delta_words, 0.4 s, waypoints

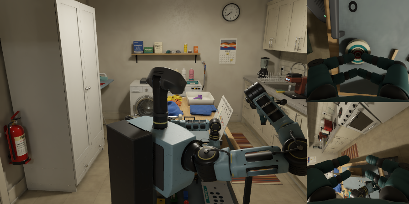R 547 346 1011, 61 61 50, -21 74 -64, 30, tips 19 -23 109, 19 23 109, -19 23 109, -19 -23 109. L 357 706 1248, 0 100 0, -3 0 100, 11, tips 19 13 109, 19 -14 109, -19 -6 108, -19 6 108. Base. Camera 738, 0 26 96, 100 1 0

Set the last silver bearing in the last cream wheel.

R right 0 open 1t500500500i500500500m500500501r500500500 L down 1 open 4t500503500i500497500m500497500r500503500 B500500500
